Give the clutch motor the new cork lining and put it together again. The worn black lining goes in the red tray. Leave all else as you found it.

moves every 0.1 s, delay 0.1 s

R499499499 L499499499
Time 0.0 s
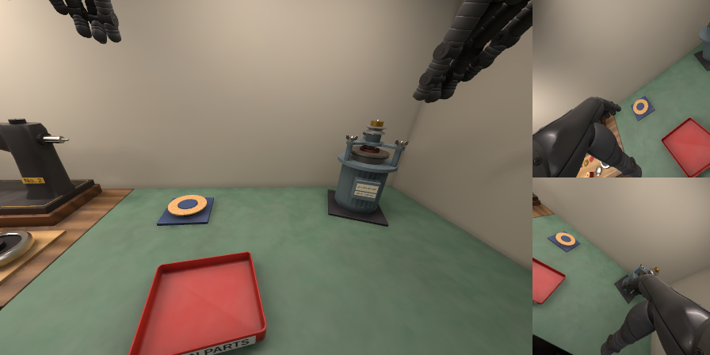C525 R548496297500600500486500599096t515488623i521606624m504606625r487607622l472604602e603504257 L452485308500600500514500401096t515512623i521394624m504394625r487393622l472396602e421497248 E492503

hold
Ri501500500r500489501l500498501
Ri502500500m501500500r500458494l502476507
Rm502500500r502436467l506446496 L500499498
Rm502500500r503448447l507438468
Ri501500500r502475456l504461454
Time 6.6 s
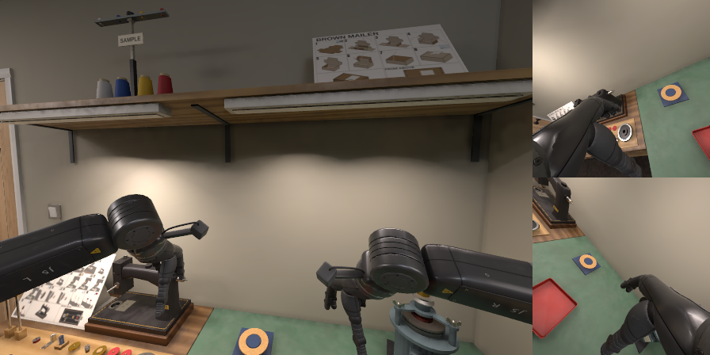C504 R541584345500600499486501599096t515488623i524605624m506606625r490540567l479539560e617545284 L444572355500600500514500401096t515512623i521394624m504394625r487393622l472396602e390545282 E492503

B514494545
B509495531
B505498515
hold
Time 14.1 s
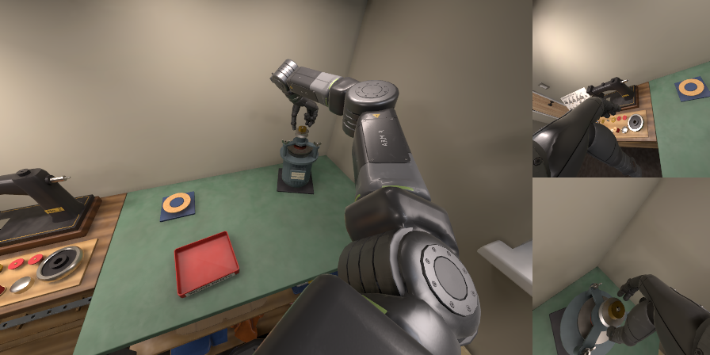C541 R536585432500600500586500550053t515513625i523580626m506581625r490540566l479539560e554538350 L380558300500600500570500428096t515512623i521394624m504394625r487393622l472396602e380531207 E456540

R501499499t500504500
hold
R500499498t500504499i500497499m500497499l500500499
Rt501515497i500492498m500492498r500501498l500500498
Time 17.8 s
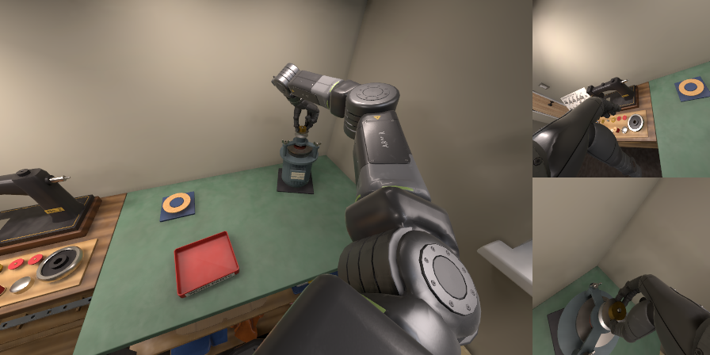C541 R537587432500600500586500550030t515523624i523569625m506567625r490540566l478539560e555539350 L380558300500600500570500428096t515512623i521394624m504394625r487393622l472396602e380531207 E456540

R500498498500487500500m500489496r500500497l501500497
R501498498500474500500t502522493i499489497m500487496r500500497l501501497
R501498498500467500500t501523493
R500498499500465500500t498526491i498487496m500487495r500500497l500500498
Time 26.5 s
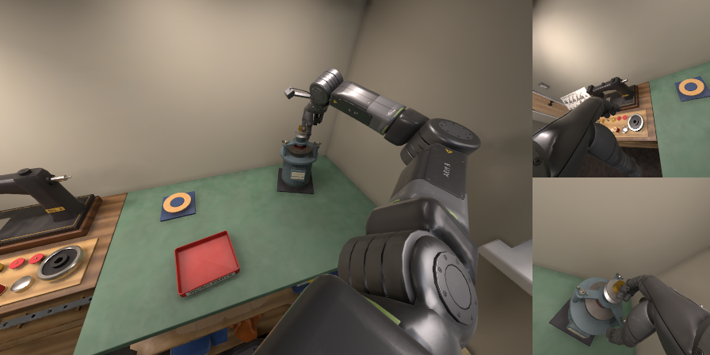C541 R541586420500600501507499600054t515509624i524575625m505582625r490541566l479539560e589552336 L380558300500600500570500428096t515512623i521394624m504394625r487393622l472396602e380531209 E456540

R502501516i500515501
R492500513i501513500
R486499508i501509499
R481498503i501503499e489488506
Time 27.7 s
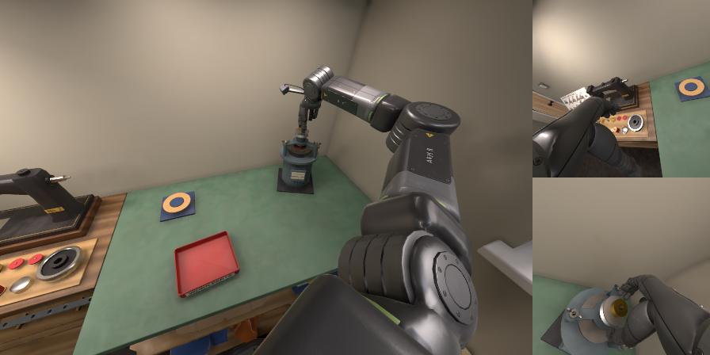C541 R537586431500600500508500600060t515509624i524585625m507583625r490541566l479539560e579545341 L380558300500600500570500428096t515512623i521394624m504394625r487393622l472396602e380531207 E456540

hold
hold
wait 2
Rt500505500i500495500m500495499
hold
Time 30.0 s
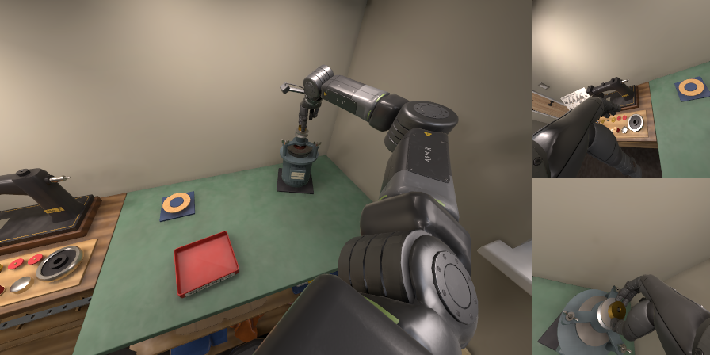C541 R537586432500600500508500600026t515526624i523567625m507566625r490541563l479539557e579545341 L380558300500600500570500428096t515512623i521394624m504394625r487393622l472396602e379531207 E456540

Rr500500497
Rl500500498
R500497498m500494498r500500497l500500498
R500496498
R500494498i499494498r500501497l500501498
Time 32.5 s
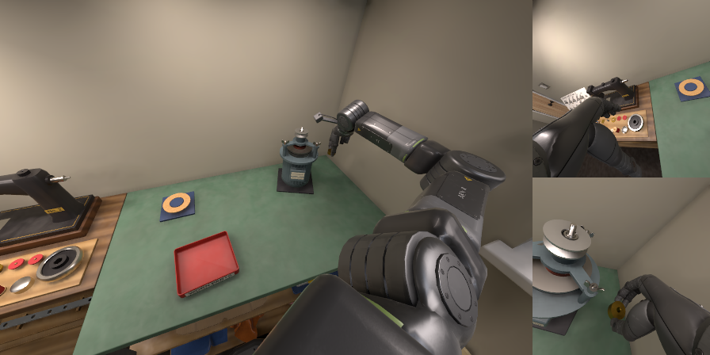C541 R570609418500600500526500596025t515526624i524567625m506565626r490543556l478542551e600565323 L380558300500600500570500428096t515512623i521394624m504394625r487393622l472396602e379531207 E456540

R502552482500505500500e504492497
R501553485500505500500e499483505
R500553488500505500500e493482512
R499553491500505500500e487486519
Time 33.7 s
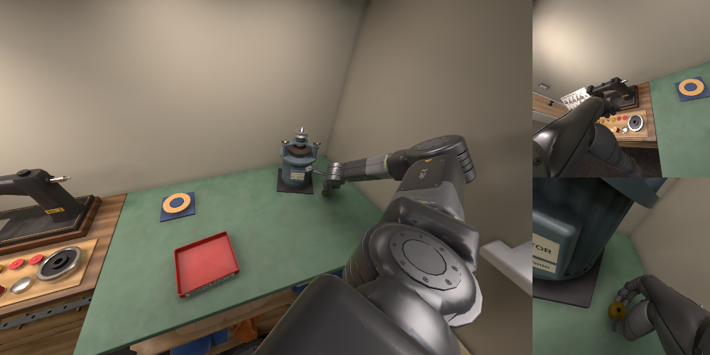C541 R571658408500600500541500591025t515526624i524567625m506565626r490543556l478542551e592559332 L380558300500600500570500428096t515512623i521394624m504394625r487393622l472396602e379531207 E456540

R500500499
hold
hold
hold
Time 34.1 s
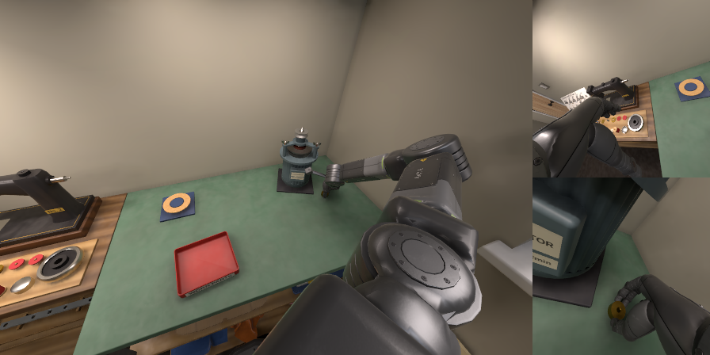C541 R571659408500600500541500591025t515526624i524567625m506564626r490543556l478542551e591559333 L380558300500600500570500428096t515512623i521394624m504394625r487393622l472396602e379531208 E456540

hold
R500499500
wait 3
Rt501507499i499496499m500497499
Rt500501500i500499500m500499500
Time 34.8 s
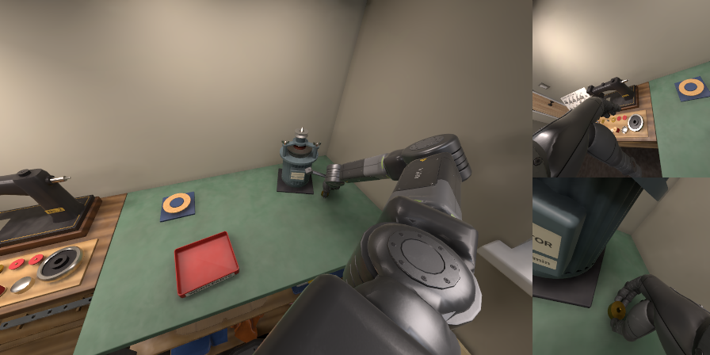C541 R571659408500600500541500591025t515526624i524566625m506564626r490543556l478542551e591559333 L380558300500600500570500428096t515512623i521394624m504394625r487393622l472396602e379531208 E456540

Rt500499500i500501500m500501500
Rt500499500i500502500m500502500
Rt500498500i500503500m500503500
R500497499t500498500i500503500m500503500
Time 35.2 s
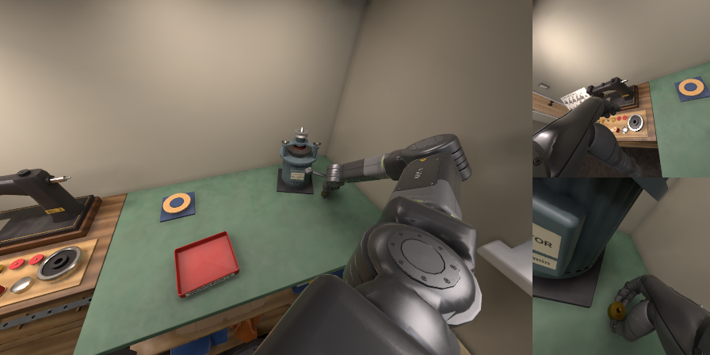C541 R571659408500600500541500591028t515523624i524568625m506565626r490543556l478542551e591559333 L380558300500600500570500428096t515512623i521394624m504394625r487393622l472396602e379531208 E456540

R500488499500501500500t500491500i500508500m500513500r500499504l500499503
R499477499t500487500i500513500m500517500
R499467500500502501500t500483500i500516500m500518500r500498507l501498506
R499461500500503500500t500484500i499517500m500516500l500499504
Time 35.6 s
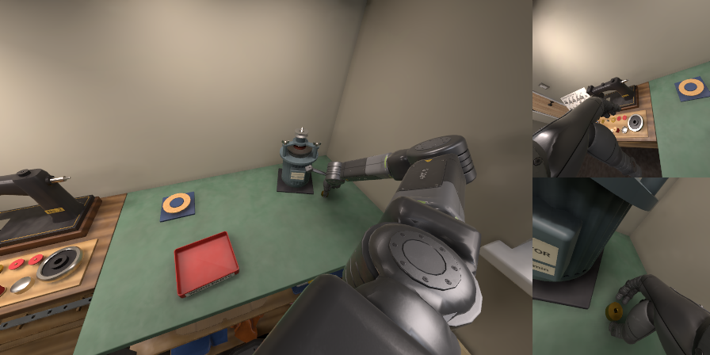C541 R571656408500600500541500591045t515516625i524576626m506577626r490542559l478541553e593559331 L380558300500600500570500428096t515512623i521394624m504394625r487393622l472396602e379531207 E456540

R499452500500505500500t500490500r500500504l500500503e515496485
R498445500500506500500r500500502l500500502e513495486 Le501498500
R497440501500506500500r500500502e510496487
R496440502500506500500r500500502e506500492
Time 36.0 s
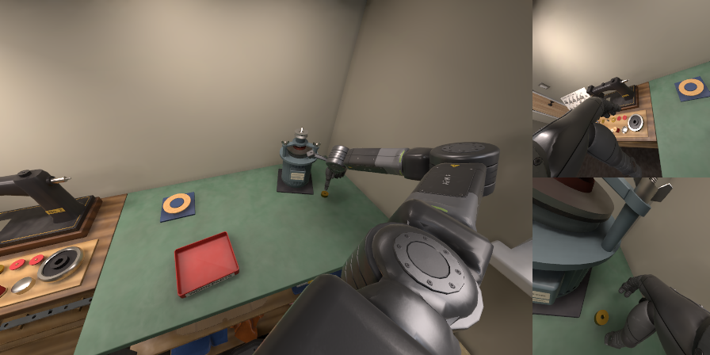C541 R570638409500600500547500588076t515501625i523592626m506592626r490541564l478540557e599558325 L380559300500600500570500428096t515512623i521394624m504394625r487393622l472396602e379531207 E456540

R494438504500507500500r500500502l501500501
R493440504500507500500
R490441505500506500500
R488441507500506500500l500499501
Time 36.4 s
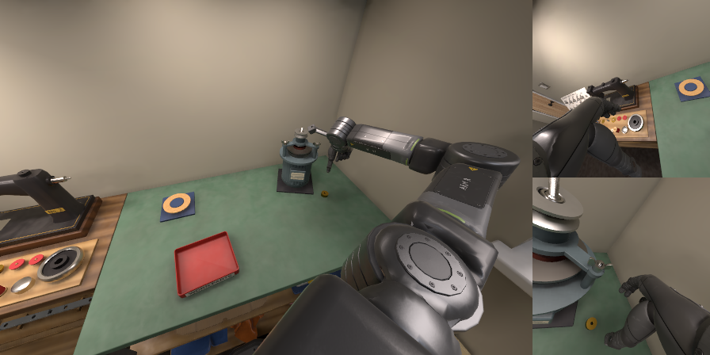C541 R569614410500600500555500584077t515501625i523593626m506593626r490541566l479540559e600557324 L380558300500600500570500428096t515512623i521394624m504394625r487393622l472396602e379531207 E456540

R485442510500506499500
R482444512500506499500
R476448517500506500500
R470455521500506500500
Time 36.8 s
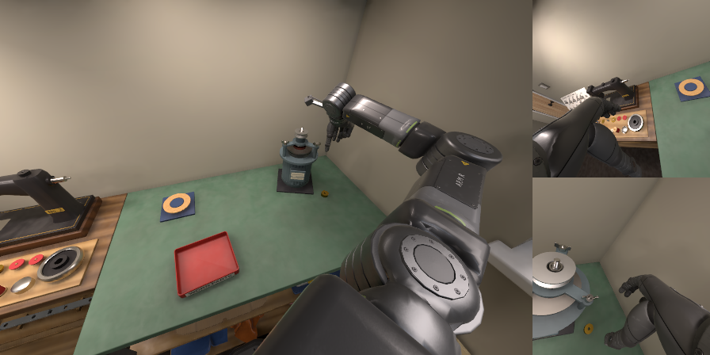C541 R562589415500600500562500578077t515501625i523593626m506593626r490541566l478539560e591554333 L380558300500600500570500428096t515512623i521394624m504394625r487393622l472396602e379531207 E456540

R464468525500506500500e457485532
R460483527500506499500e454483530 Le500502502
R460501528500506499500
R462514527501506500500
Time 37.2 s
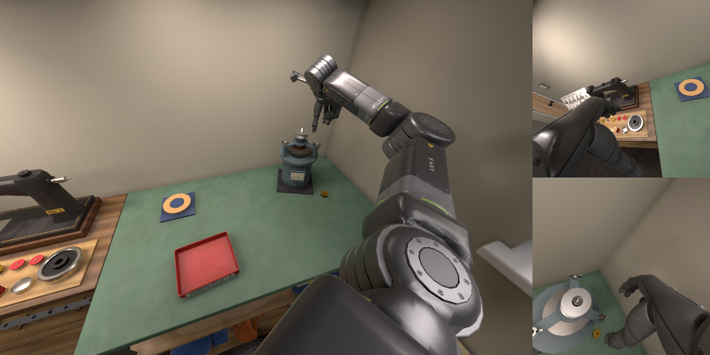C541 R550579423500600499568501574077t515501625i523593626m506593626r490541566l478539560e578550342 L380559300500600500570500428096t515512623i521394624m504394625r487393622l472396602e379531207 E456540

R471520520501505500500
R481519513501503500500
R492511505
hold
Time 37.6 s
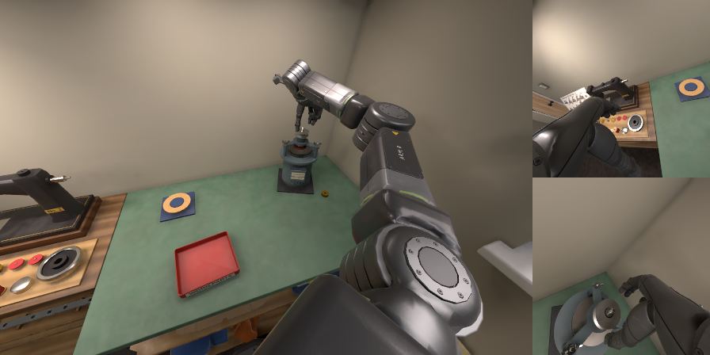C541 R539585432500600499572500569077t515501625i523593626m506593626r490541566l478539560e564548349 L380558300500600500570500428096t515512623i521394624m504394625r487393622l472396602e380531207 E456540

R500499498
hold
hold
hold
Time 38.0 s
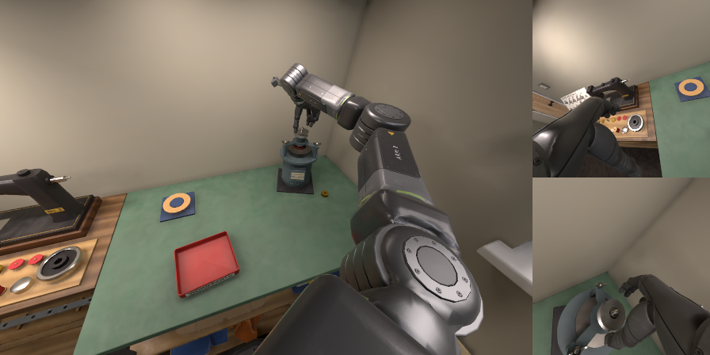C541 R538587433500600500572500569077t515501625i523593626m506593626r490541566l478539560e563549349 L380558300500600500570500428096t515512623i521394624m504394625r487393622l472396602e380531207 E456540

hold
R500498498
R500497498500501500500
hold
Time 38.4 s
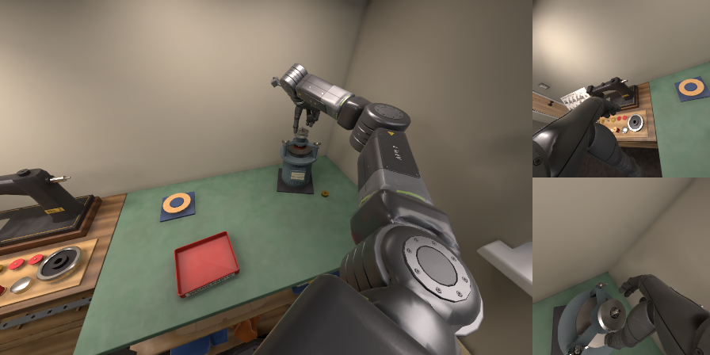C541 R538587433500600500572500569077t515501625i523593626m506593626r490541566l478539560e563549349 L380558300500600500570500428096t515512623i521394624m504394625r487393622l472396602e380531207 E456540

hold
hold
R500498498500496500500
R500497498500492500500
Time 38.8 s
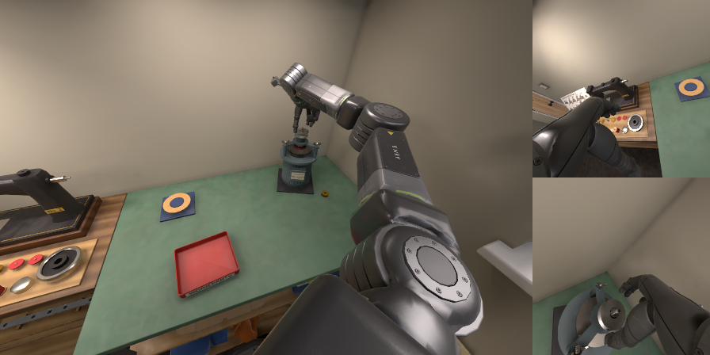C541 R537586433500600500573500569077t515501625i523593626m506593626r490541566l478539560e563549349 L380558300500600500570500428096t515512623i521394624m504394625r487393622l472396602e380531207 E456540

R500496498500488500500
R500495498501485500500
R500495498501483500500
R500495498500481500500
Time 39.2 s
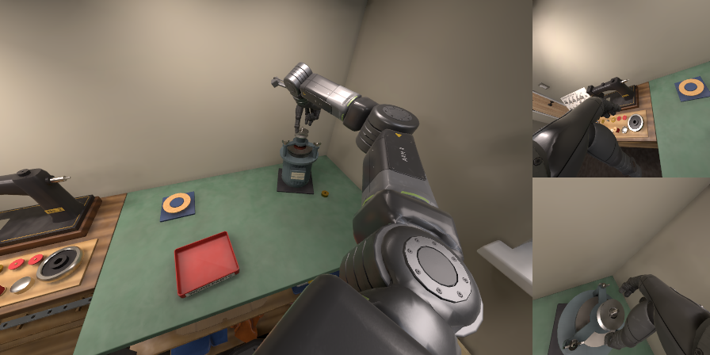C541 R538586433500600500560500580077t515501625i523593626m506593626r490541566l478539560e567549348 L380558300500600500570500428096t515512623i521394624m504394625r487393622l472396602e380531207 E456540

R500498498500481500500
R500500499500481500500
R500502499500484501500
R500502499500487501500
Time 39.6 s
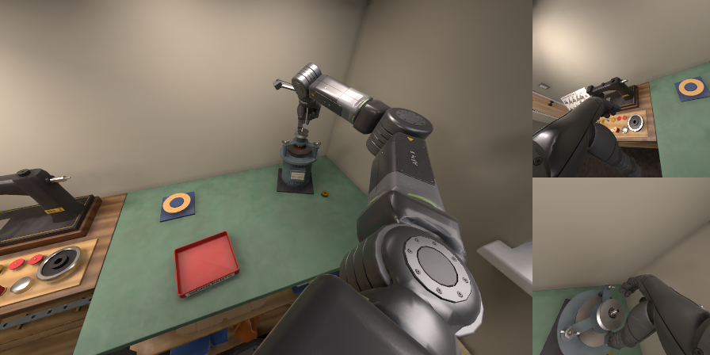C541 R537586433500600500535500594077t515501625i523593626m506593626r490541566l478539560e573551345 L380558300500600500570500428096t515512623i521394624m504394625r487393622l472396602e380531207 E456540

R500501498500490500500
R500500498500493500500
hold
hold
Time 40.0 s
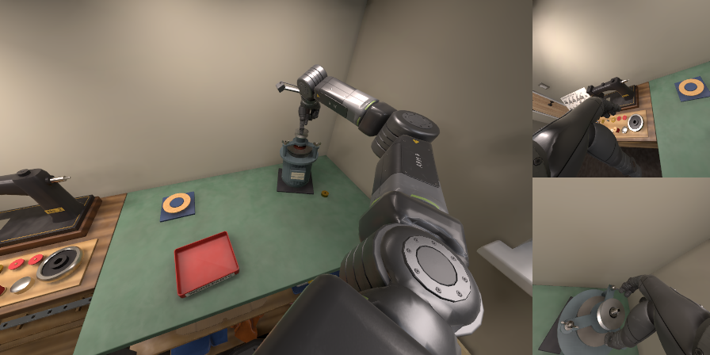C541 R537587433500600500526500597077t515501625i523593626m506593626r490541566l478539560e575551344 L380558300500600500570500428096t515512623i521394624m504394625r487393622l472396602e379531207 E456540

hold
R500502498t500504500i500496500m500496500
R500506498
R500509499i500496500m500496500
R500510499t500504500i500496500m500495500
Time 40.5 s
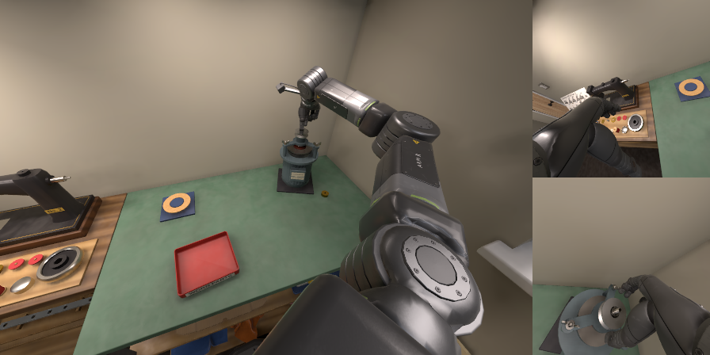C541 R537588433500600500525500597071t515503625i523590626m506590626r490541566l478539560e576552344 L380558300500600500570500428096t515512623i521394624m504394625r487393622l472396602e380531207 E456540

R500508499t500504500i500496500m500495500
R500506498t500504500i500496500m500495500
Rt500504500i500496500m500495500
Rt500504500i500496500m500494500
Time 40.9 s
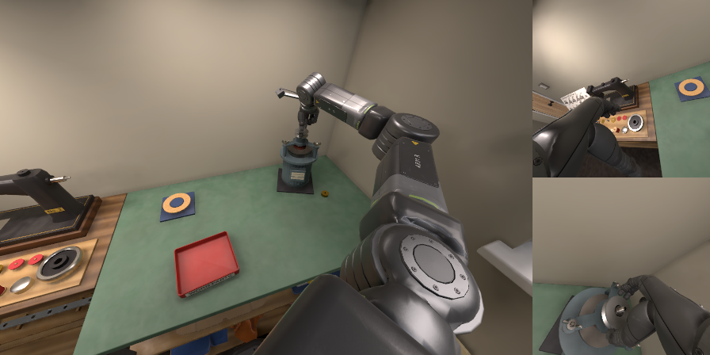C541 R537592433500600500525500597062t515508625i523585626m506584626r490541566l478539560e576552344 L380558300500600500570500428096t515512623i521394624m504394625r487393622l472396602e380531207 E456540

Rt500504500i500496500m500494500
Rt500504500i500495500m500494500
Rt500499500i500495500m500499499
Ri500495500
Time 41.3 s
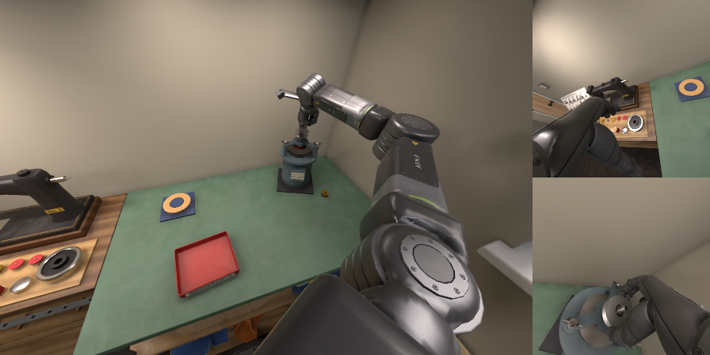C541 R537592433500600500526500597054t515510625i523579626m506579626r490541566l478539560e576552344 L380558300500600500570500428096t515512623i521394624m504394625r487393622l472396602e380531207 E456540

Rt500504500i500499500m500497499
Rt501512499i500497499m500493499r500500498l501501498
Rt501518498i500493499m500490498r500500497
R500497498t501518498i499491499l501501497
R500489499t501518498i499490499m500489498r500500497
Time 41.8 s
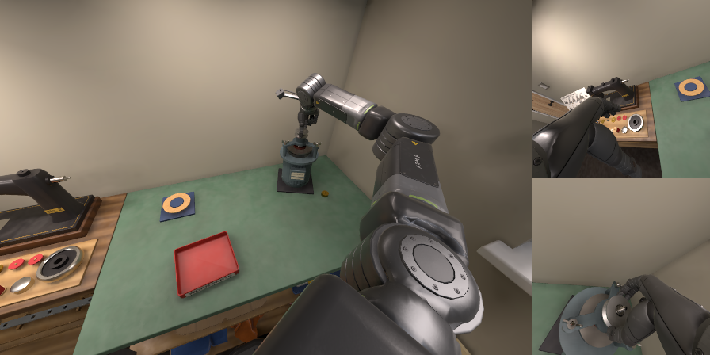C541 R537592433500600500525500597051t515512624i524578625m506578625r490541564l479540558e576552344 L380558300500600500570500428096t515512623i521394624m504394625r487393622l472396602e379531207 E456540

R500480499r500500497l501500498
R500472498l500500498
R500470497r500500497l500500498
R497474491501499500500
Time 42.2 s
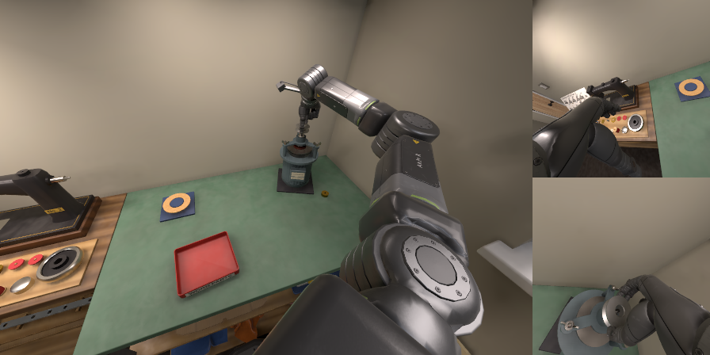C541 R537585433500600500526500597051t515512625i524577625m506577626r490541561l479540555e575551344 L380558300500600500570500428096t515512623i521394624m504394625r487393622l472396602e379531207 E456540

R494484483500497500500r500501497l500501498
R488495471500496500500
R481505461500495500500
R473515456500493500500r500501498l500501498
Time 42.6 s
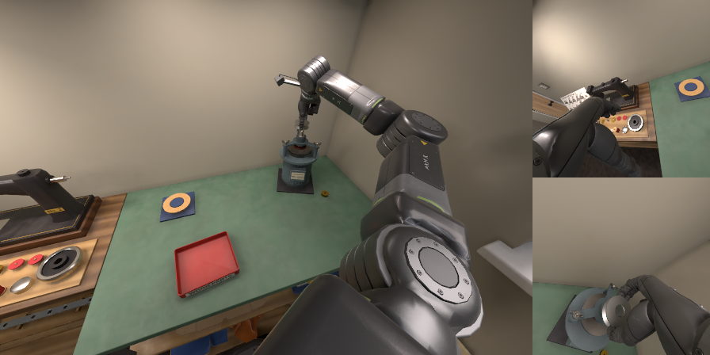C541 R534580425500600500522500598051t515512625i524577625m506577626r490541558l478541553e578551342 L380558300500600500570500428096t515512623i521394624m504394625r487393622l472396602e380531207 E456540

R468522457500493500500
R463529461500493500500
R461533467499493500500t500519497r500501499
R460537474499492500500
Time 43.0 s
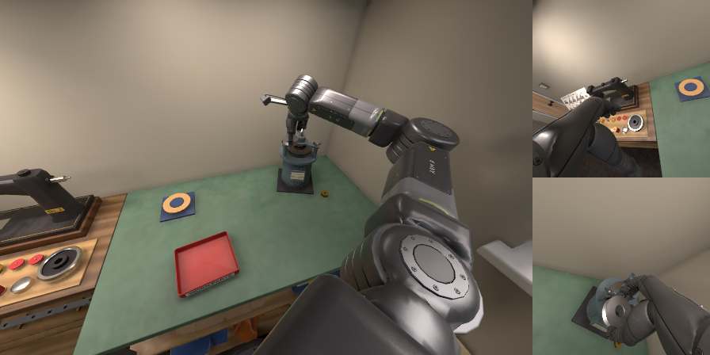C541 R521590410500600501513499599051t515512625i524577625m506577626r490542557l478542551e583553340 L380558300500600500570500428096t515512623i521394624m504394625r487393622l472396602e379531208 E456540

R460539479499492500500e487502509
R461541483500492500500e484502511
R462542487500493500500e480502512
R463545491500493500500e476508513
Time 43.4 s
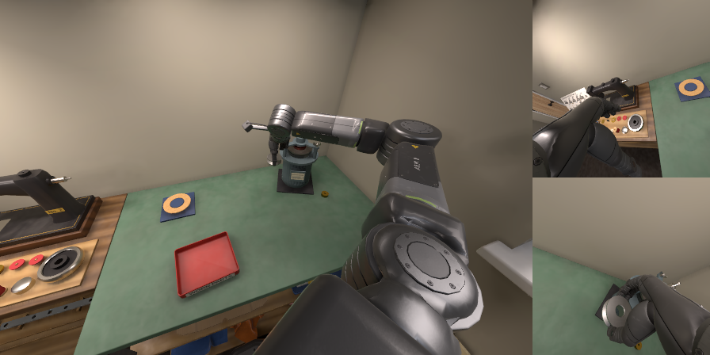C541 R506607402500600500502500600051t515512624i524577625m506577626r490543556l478542551e578555342 L380559300500600500570500428096t515512623i521394624m504394625r487393622l472396602e380531208 E456540

R465547495500493501500e474510513
R468550497500493501500
R471550499500493500500
R475552500500492500500
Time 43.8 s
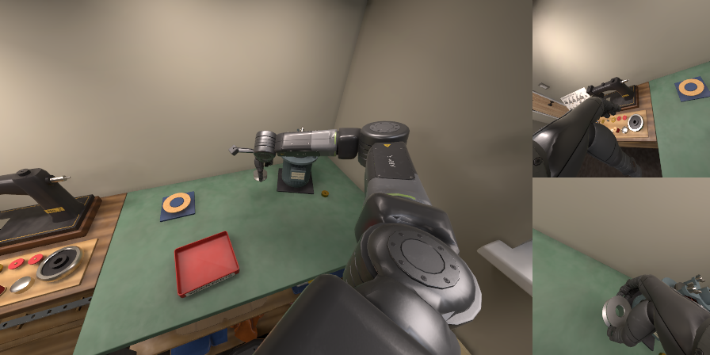C541 R492626400500600499492501600051t515512624i524577625m506577626r490543556l478542551e568558348 L380558300500600500570500428096t515512623i521394624m504394625r487393622l472396602e380531208 E456540

R480553501501492500500
R486550501501493501500
R491545501501494501500
R496534500
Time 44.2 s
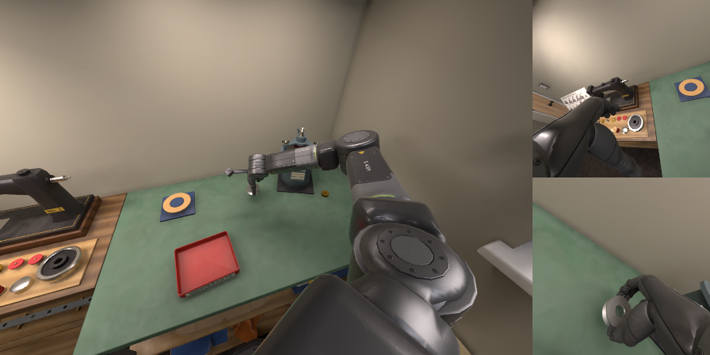C541 R485649401500600500481500598050t515512624i524577625m506577626r490543556l478542551e557567351 L381558300500600500570500428096t515512623i521394624m504394625r487393622l472396602e380531207 E456540

R498523500500498500500
R500515499
R500512499501499500500
R500507499
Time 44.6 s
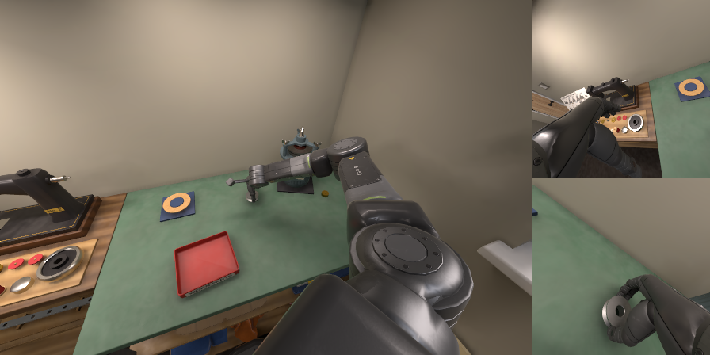C541 R484657401500600499479501598050t515512624i524577625m506577626r490543556l478542551e554570351 L381558300500600500570500428096t515512623i521394624m504394625r487393622l472396602e380531207 E456540

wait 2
Rt501514499i499494499m500492498
R501498499t500505500i500498500m500497500
Rt500499500i500501500m500501500
Rt500499500i500501500
Rt500499500i500502500m500502500
R500497499t500498500i500503500m500502500
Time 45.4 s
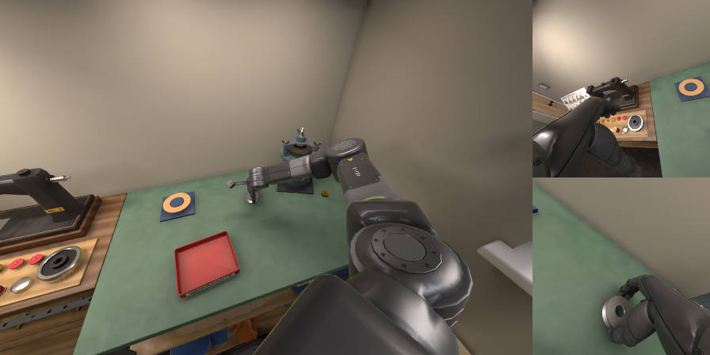C541 R484658401500600500479500598054t515510624i524579625m506579626r490543556l478542551e554571351 L380558300500600500570500428096t515512623i521394624m504394625r487393622l472396602e380531208 E456540

R500489499t500495500i500507500m500507500r500499501l500499501
R500479499500501500500t500491500i500511500m500512500r500498504l500500503
R500468499500503500500t500494500l500499503
R501461499500506500500i500506500r500499507l501497504
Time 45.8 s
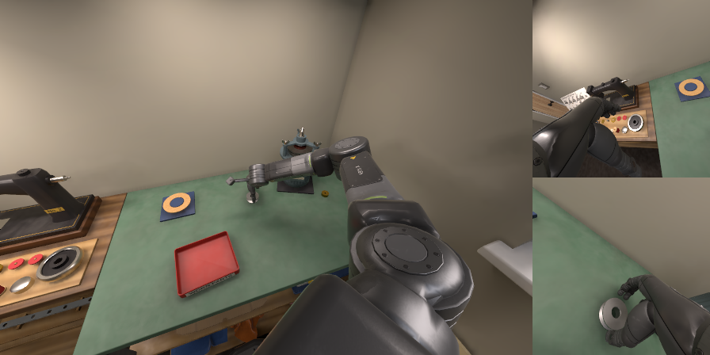C541 R484653401500600500480500598070t515503625i524588626m506588626r490541559l478541553e555570350 L381558300500600500570500428096t515512623i521394624m504394625r487393622l472396602e380531207 E456540

R503453501500509500500m500502499l501498505e506481501
R506447503500511500500l500500503
R509443504500512500500r500500502l500501503
R512443506500512500500r500500502l500500502
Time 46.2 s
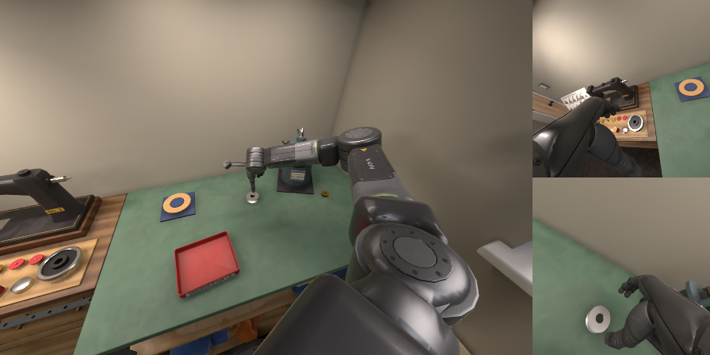C541 R486632403500600501495499600075t515502624i524591626m506591625r490541565l478540558e560561350 L380558300500600500570500428096t515512623i521394624m504394625r487393622l472396602e380531208 E456540

R515445508499511500500
R517446510499511500500
R521448512500512499500
R524450514500512499500
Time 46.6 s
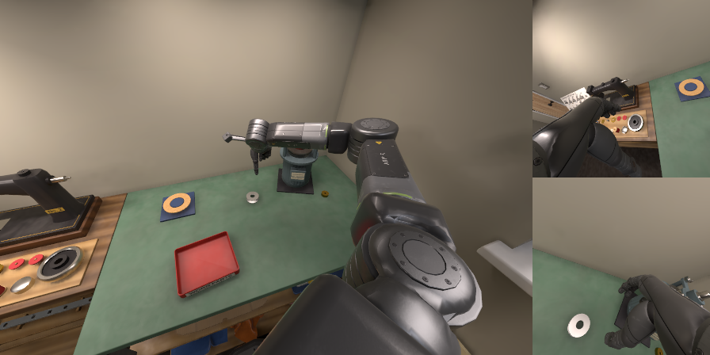C541 R492614406499600500508500600075t515502624i524591626m506591625r490541566l478539559e562557350 L380558300500600500570500428096t515512623i521394624m504394625r487393622l472396602e380531208 E456540

R526452516500512500500
R529454518500512500500
R532457519500511500500
R534460520500511500500
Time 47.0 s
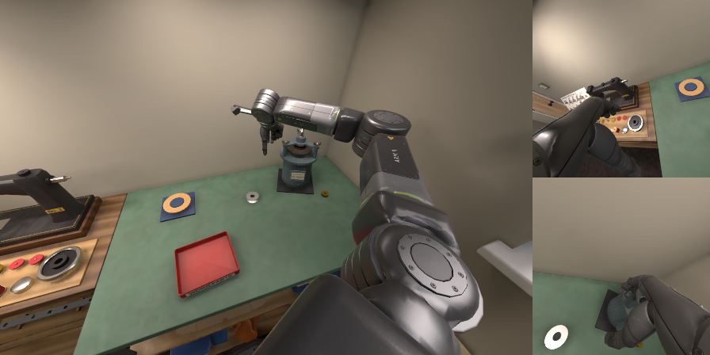C541 R503596414500600500524500597075t515502624i524591626m506591625r490541566l478539559e565552349 L380558300500600500570500428096t515512623i521394624m504394625r487393622l472396602e380531208 E456540

R536465521500511499500
R534472520501510499500e502490498
R528481517501508499500
R521489512501506500500
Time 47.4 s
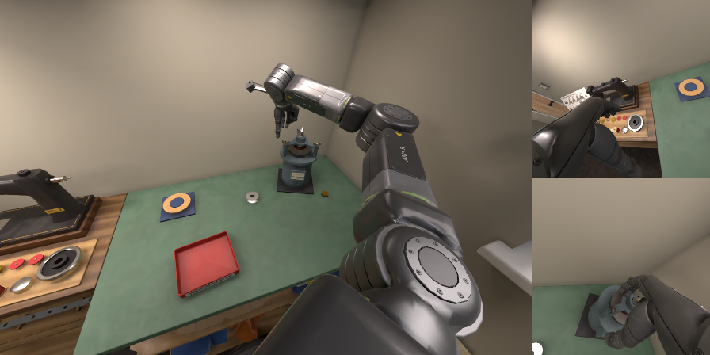C541 R516583422500600500538500593075t515502624i524591626m506591625r490541566l478539559e566549348 L380558300500600500570500428096t515512623i521394624m504394625r487393622l472396602e380531207 E456540

R511496506500503500500
R504498501
hold
hold
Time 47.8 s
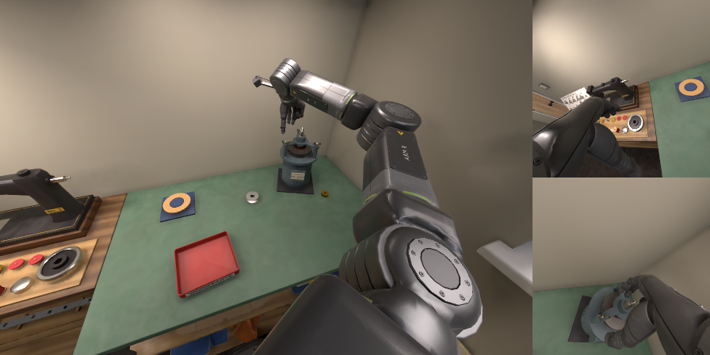C541 R520582425500600500542500591075t515502624i524591626m506591625r490541566l478539559e567548348 L380558300500600500570500428096t515512623i521394624m504394625r487393622l472396602e380531207 E456540

hold
Rt501501500
Rt517507501i500509498m500504501r500499501
Rt545533495i501525492m500517500r499500517l501499506
Rt556559478i502537485m499539494r496526548l497508530
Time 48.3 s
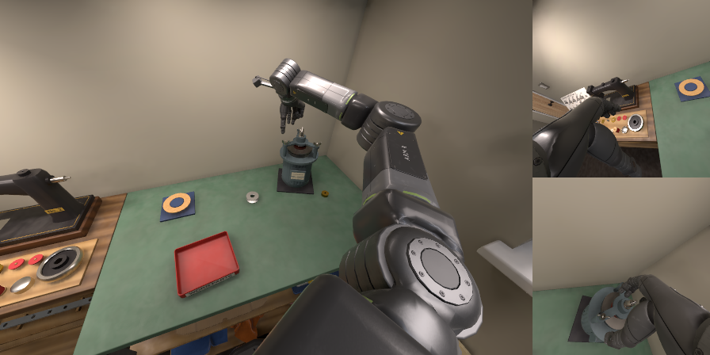C541 R520582425500600500541500591075t518503625i524593625m506592625r490540566l478539559e567548348 L380558300500600500570500428096t515512623i521394624m504394625r487393622l472396602e380531207 E456540

Rt538577460i502536480m498548484r493578546l487543544
Rt501573455i502526481m498542478r493598517l478576524
Rt485548468i501516486m499520486r496577488l482574497
Rt483524483i500505495m500507494l494536490
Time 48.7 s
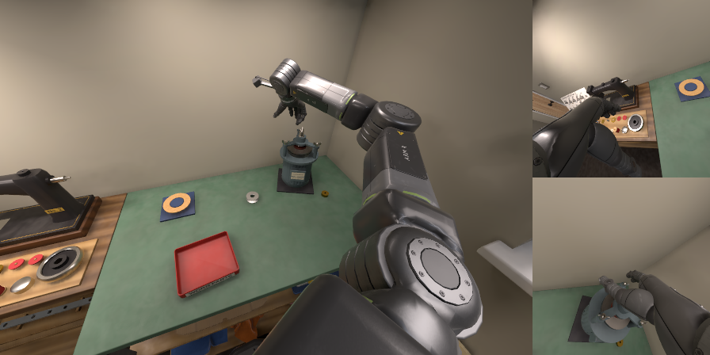C541 R520582425500600500542500591044t574579590i526635606m505642612r484607620l465576605e567548348 L380558300500600500570500428096t515512623i521394624m504394625r487393622l472396602e380531207 E456540

Rt492505498i496489510m500494505r500511491l500511493
Rt496487509i490459526m499457520r500483511l502494505
Rt490471514i491429526m500412504r504429514l507463511
Rt478459509i496422513m502406468r507403481l515429493
